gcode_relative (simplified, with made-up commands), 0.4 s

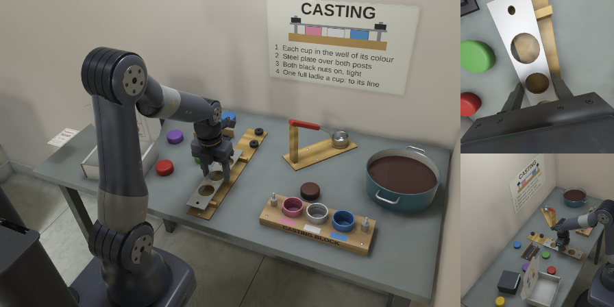R 425 -38 30, 1 0 -100, 0 -100 0, 58. Base. Camera -336 -528 824, 68 39 -62, 42 -90 -10

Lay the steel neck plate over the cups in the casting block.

G91 G1 X0.0 Y-1.4 Z9.5 A-0.1 B0.1 C1.0 S40.5
